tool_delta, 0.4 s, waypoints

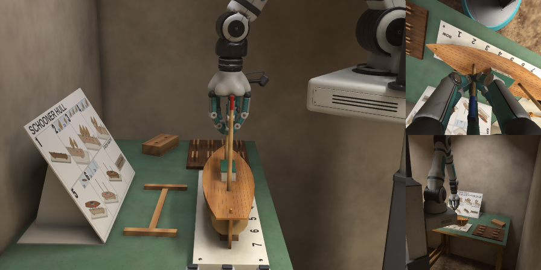R 64 320 1144, -3 100 2, -51 0 -86, 5, tips 0 -11 147, 11 -4 148, 6 8 147, -7 8 147, -11 -4 147. Base. Camera 517, 0 28 96, 100 -1 0

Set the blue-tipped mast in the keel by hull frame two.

R500500502500500500503t500498500i501500500m501502500r499501500l498500500 B500500500
